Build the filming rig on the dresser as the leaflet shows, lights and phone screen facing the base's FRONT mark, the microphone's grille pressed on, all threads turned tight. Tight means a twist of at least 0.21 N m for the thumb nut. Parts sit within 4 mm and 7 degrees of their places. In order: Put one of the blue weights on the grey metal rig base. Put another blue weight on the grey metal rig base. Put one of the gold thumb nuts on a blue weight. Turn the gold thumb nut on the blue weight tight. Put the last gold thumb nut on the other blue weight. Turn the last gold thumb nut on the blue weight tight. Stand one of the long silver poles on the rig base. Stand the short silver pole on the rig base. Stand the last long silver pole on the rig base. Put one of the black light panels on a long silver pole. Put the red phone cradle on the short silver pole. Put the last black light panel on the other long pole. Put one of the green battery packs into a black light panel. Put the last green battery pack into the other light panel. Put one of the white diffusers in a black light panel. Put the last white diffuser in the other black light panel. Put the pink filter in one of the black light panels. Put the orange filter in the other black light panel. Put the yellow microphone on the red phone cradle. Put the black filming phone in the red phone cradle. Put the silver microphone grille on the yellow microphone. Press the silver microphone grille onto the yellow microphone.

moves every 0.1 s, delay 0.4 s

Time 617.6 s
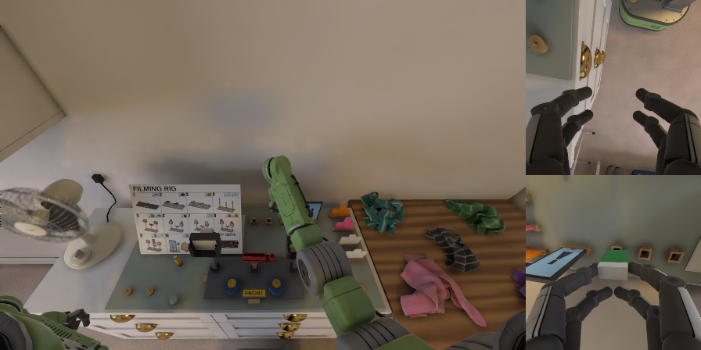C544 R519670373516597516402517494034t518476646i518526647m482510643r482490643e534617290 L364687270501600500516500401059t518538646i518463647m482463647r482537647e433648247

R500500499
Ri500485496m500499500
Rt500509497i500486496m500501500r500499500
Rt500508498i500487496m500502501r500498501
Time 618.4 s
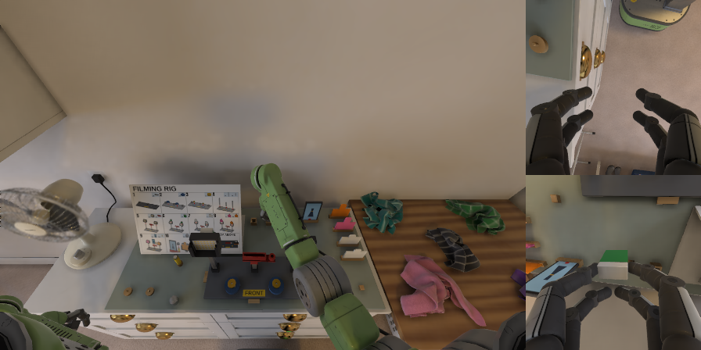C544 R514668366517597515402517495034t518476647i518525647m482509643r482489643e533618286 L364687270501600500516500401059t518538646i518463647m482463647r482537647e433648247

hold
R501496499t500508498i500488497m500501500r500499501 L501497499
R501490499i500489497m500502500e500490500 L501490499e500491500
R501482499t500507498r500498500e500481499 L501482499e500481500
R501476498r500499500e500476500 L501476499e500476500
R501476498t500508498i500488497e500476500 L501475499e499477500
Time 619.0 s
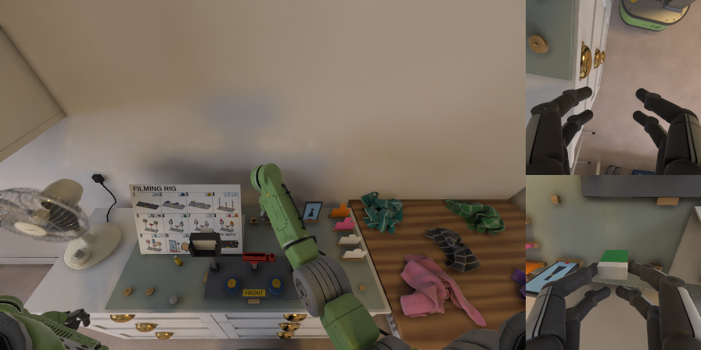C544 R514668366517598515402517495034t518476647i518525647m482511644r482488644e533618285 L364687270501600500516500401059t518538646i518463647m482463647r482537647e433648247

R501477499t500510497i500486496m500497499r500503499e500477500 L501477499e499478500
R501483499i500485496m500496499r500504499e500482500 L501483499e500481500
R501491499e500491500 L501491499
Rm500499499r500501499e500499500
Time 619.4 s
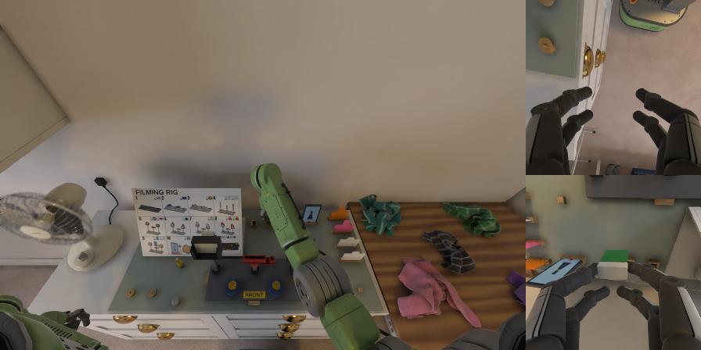C544 R514668366517597515402517495034t518475647i518525647m482512644r482487644e533617285 L364687271501600500516500401059t518538646i518463647m482463647r482537647e433647247

Rt500509497i500487496m500501500r500499500
Rt500508498i500488497m500503501r500497501
hold
Ri500487496m500501500r500499500
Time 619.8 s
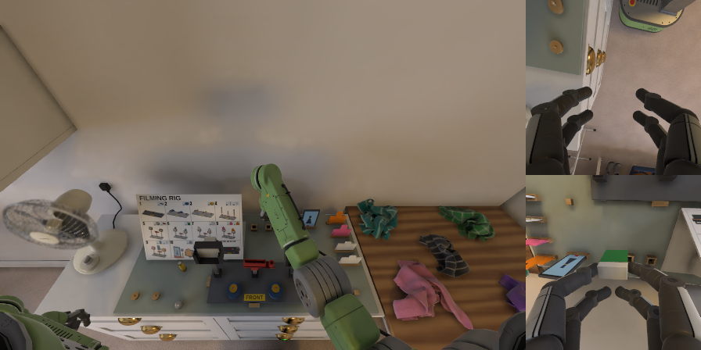C544 R514669366517598515402517495034t518476647i518525647m482509643r482490643e533619285 L364688271501600500516500401059t518538646i518463647m482463647r482537647e433649248

R501499499 B500494500
B500482500
Rt500510497i500486496m500499500r500502500 B500467500
Ri500485496m500498500 B501454500
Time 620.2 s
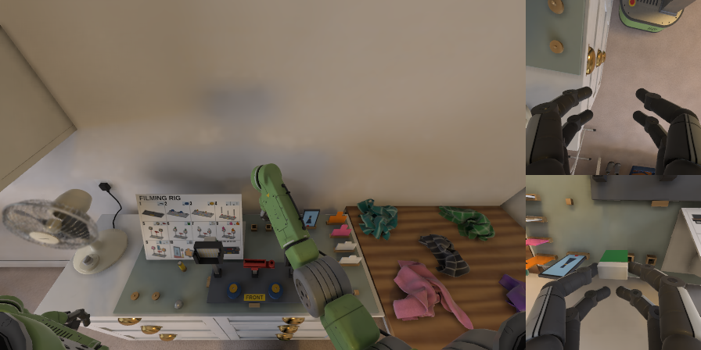C544 R514668366517597515402517495034t518476647i518525647m482511644r482488644e533618285 L364687270501600500516500401059t518538646i518463647m482463647r482537647e433648247

B501446500
Ri500486496m500499500 B500443500
Rt500509497i500487496m500501500r500499500 B500445500
Rt500508498i500488497m500503501r500497501 B501450500
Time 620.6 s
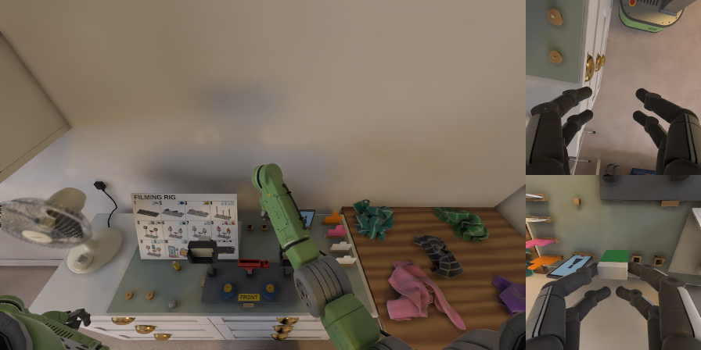C544 R517668366517597515402518495034t518476647i518525647m482510643r482489643e537619285 L366688271501600500516500401059t518538646i518463647m482463647r482537647e438649247

Rt500507498i500489497 B501461500
B500475500
Rt500508498i500488497 B500490500
Ri500486496m500499499r500501499
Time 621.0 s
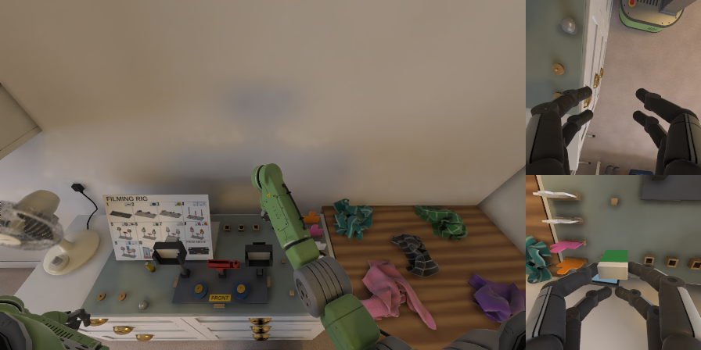C544 R513669366516598515402517495034t518476647i518525647m482510643r482489644e530618286 L362686270500600500516500401059t518538646i518463647m482463647r482537647e430648248

Rt500509497r500502499
hold
Rm500499500
Rt500510497i500484495m500498499r500502499
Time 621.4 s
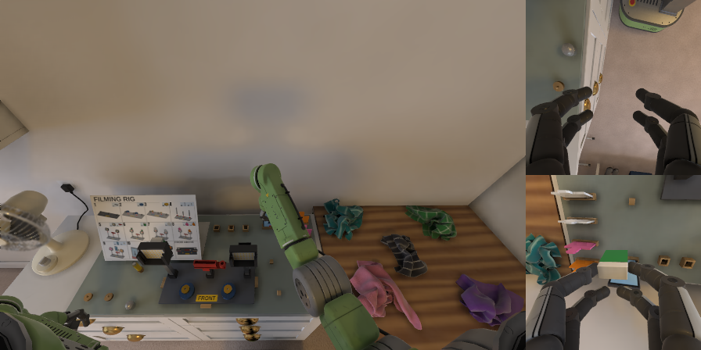C544 R514668366516598515402517495034t518476647i518525647m482511643r482488644e532618286 L363687270500600500516500401059t518538646i518463647m482463647r482537647e432648247

Rm500497499r500502499
Ri500483495r500502499
hold
Ri500484495
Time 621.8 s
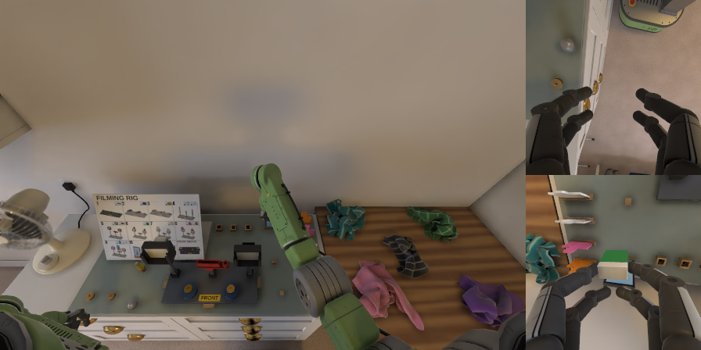C544 R515668366517597515402518495033t518476647i518525647m482510643r482489643e534618285 L364687271501600500516500401059t518538646i518463647m482463647r482537647e434648247

R499498498
R495494492i500485496m500501501r500499501
R490487485500501500500
R483479476500502500500t500509498i500486496m500502501
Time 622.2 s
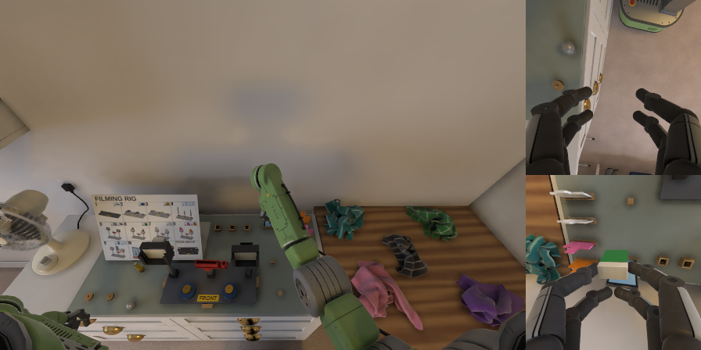C544 R514668366517598515402517495033t518476647i518525647m482508642r482491642e533618285 L364687270501600500516500401059t518538646i518463647m482463647r482537647e433648247

R476472471500502500500r500499501
R472469468500502500500t500508498i500487496m500502500r500498500
R470468467499503500500t500507498i500488497m500503501r500497501
R470470466499503500500t500506498i500490497m500503501r500497501
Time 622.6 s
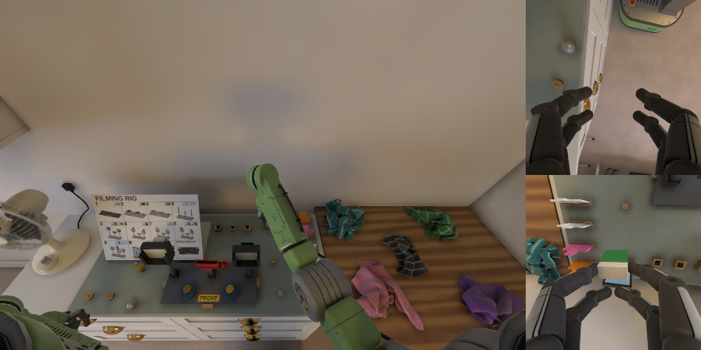C544 R509663360517597515402517497034t518476647i518525647m482509643r482490643e531617282 L364687270500600500516500401059t518538646i518463647m482463647r482537647e433648247

R471474466499503500500t500507498i500489497
R475484469499503501500t500508498i500488496m500499500r500500499
R480495474t500509497i500486496m500498499r500502499
R489505484500501500500m500497499r500503499e497499493
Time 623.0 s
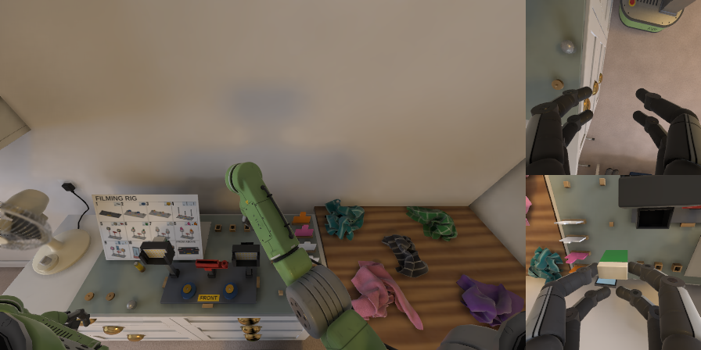C544 R497650346517597515402517500034t518475647i518525647m482512644r482487644e527612276 L364687271501600500516500401059t518538646i518463647m482463647r482537647e433648248

R497512493t500510497i500485495m500497499r500503499e500501496
R500510498t500511497i500484495m500497499r500503499e500502499
hold
Rt500510497i500485495r500501500
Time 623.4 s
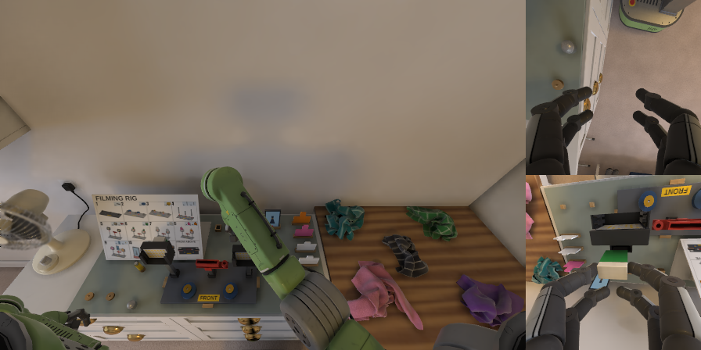C544 R488648336518597514402517503034t518476647i518525647m482510643r482489643e525610271 L364687271501600500516500401059t518538646i518463647m482463647r482537647e434649248

Rt500509497m500501500r500499500
Rt500508498i500487496m500503501r500497501
R501503498500499501500
R502507497t500509497i500486496m500501500r500499500
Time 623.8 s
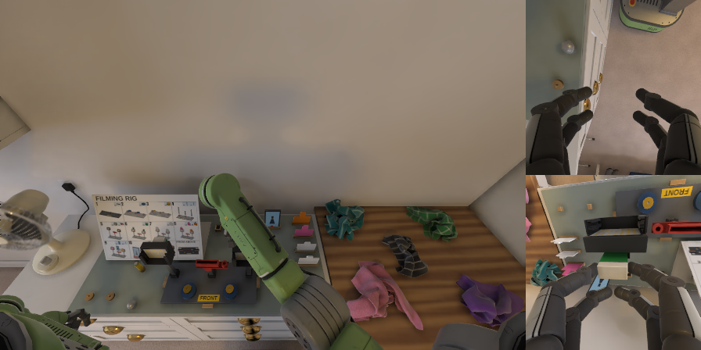C544 R487650336518597514402517503033t518476647i518525647m482508642r482491643e525610271 L364687271501600500516500401059t518538646i518463647m482463647r482537647e433648248

R502511497t500510497i500485496m500499500r500501500
R501513498500500501500t500511497i500485495m500498499r500502499
R501516499t500512497i500483495m500497499r500504499
R501517499t500511497r500502499
R501511499i500484495m500499500
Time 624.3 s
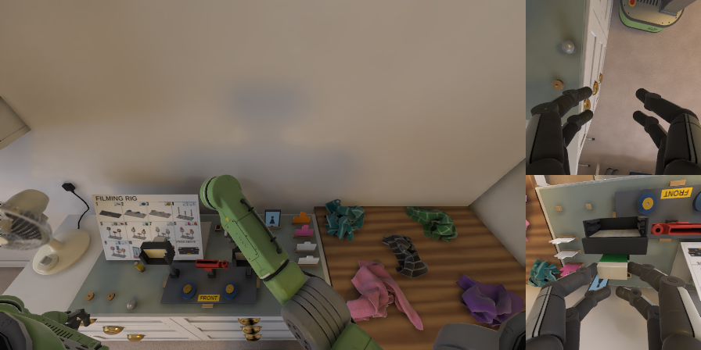C544 R487653335517598514401517503033t518475647i518525647m482510643r482489643e526612270 L364687271501600500516500401059t518538646i518463647m482463647r482537647e433648248

Rt500509497i500486496m500502501r500498501
Rt500508497i500488496m500504501r500496501
Rt500507498i500489497r500496502
Rt500508498i500488497m500502501r500498501
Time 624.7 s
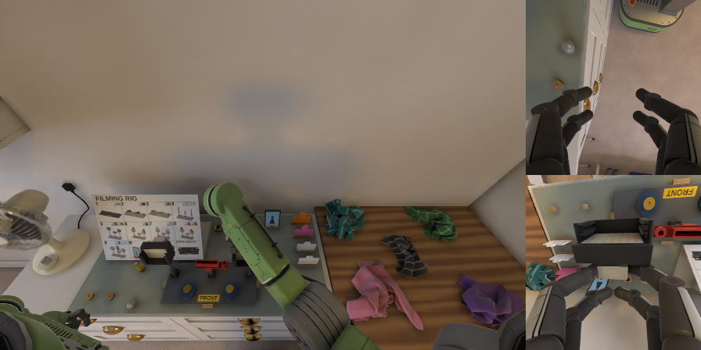C544 R487660335516598514401516503033t518476647i518525647m482508642r482491642e526617270 L364687271501600500516500401059t518538646i518463647m482463647r482537647e433648248

Rt500511497i500484495m500497499r500503499
R502500499t500513496i500481494m500494498r500506497
hold
Rt500512496i500483494m500498499r500502499
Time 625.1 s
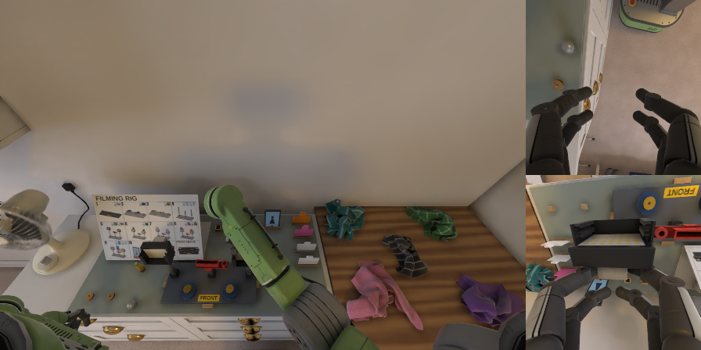C544 R487660335516598514401516503034t518475647i518525647m482511643r482488644e526617270 L364687271501600500516500401059t518538646i518463647m482463647r482537647e433648248

R501500499t500511497i500484495m500501500r500499501
Rt500510497i500485496m500502501r500498501
Ri500486496m500502501r500498501
Rm500502501r500498501
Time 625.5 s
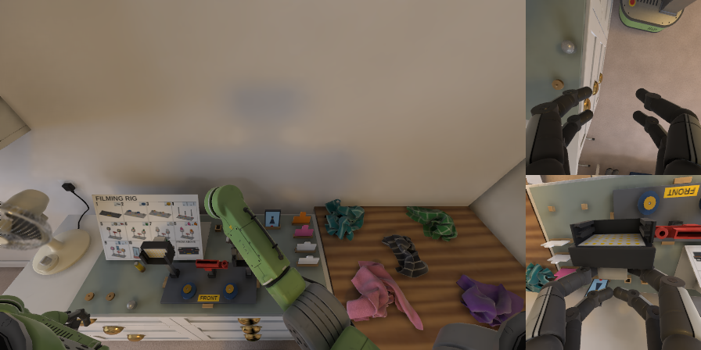C544 R488660335516598514401516503033t518476647i518525646m482507642r482492642e527617270 L364687271501600500516500401059t518538646i518463647m482463647r482537647e433648248

Rt500505498i500492498m500501500r500499500
Rt500501500i500499500m500499500r500501500
Rt500499500i500501500m500500499r500500499
Rt500499500i500502500m500501500r500499500
Rt500498500i500502500m500502500r500498500
Rt500498500i500502500m500503500r500497500
Rt500493500i500507500m500514502r500486502
Rt500495500i500505500m500517503r500483503
Rt500498500i500502500m500516503r500485503
Rm500510502r500491502
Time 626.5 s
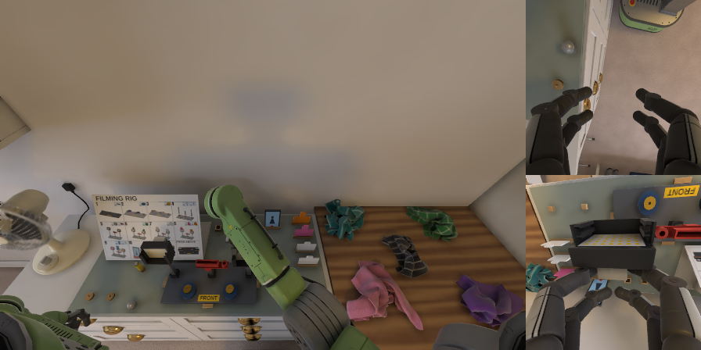C544 R488660335516598514401516503039t518473647i518528647m482510642r482489642e526617270 L364687271501600500516500401059t518538646i518463647m482463647r482537647e433648248

R501495499m500506501r500495501
R499485497i500499500m500503501
R497476496t500506500i500495500m500495501r500504501
R496473495t500511500i500489500m500489501r500511501
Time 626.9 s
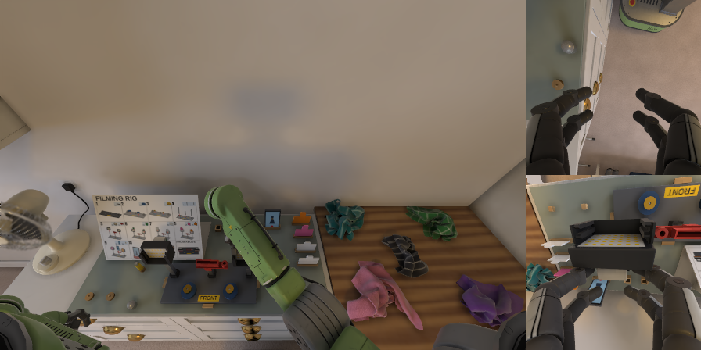C544 R488660335516598514401516503048t518468647i518532647m482526645r482473646e526617270 L364687271501600500516500401059t518538646i518463647m482463647r482537647e433648248

R501476498500497500500t500513500i500488500m500488500r500512500
R511484505500492501500t500503499i500495499m500498499r500504499
R525493513501485502500t500507498i500490497m500490497r500510497
R539504519501477503500t500503500i500498500m500498500r500502500
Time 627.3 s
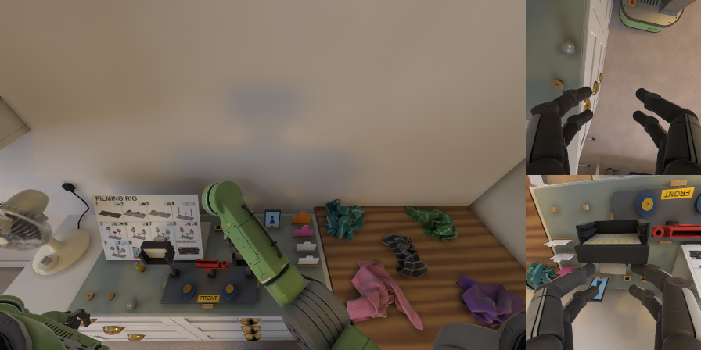C544 R486653334516598514401516503041t518472647i518529647m482528647r482472647e525612270 L364687271501600500516500401059t518538646i518463647m482463647r482537647e433648248

R549512520501471503500t500504501i500497501m500497501r500503501
R554518516502466504500t500503499i500495499m500495499r500505499
R554522511502464505500t500513495i500481493m500481493r500519493
R552525506501463504500t500499500i500500501m500500501r500499500
